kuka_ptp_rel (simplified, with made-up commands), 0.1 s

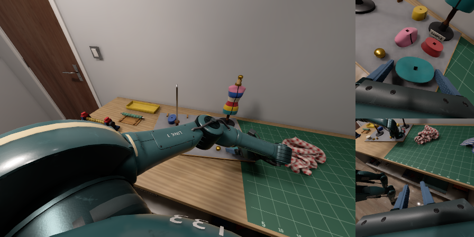R joints 39 104 -58 77 -24 77 82, 356 -541 204, 39 66 -64, 86 -50 0, 29. L joints 75 -7 -107 43 -132 92 121, 605 97 27, 36 65 -67, 88 -48 0, 105. Torso joints 400. Base. Head 42 37. Camera 94 58 522, 60 53 -60, 66 -75 0

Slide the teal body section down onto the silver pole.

L: PTP_REL {A1 0.00, A2 -0.10, A3 0.01, A4 -0.13, A5 0.02, A6 0.04, A7 -0.04}
L: GRIP(83.0)
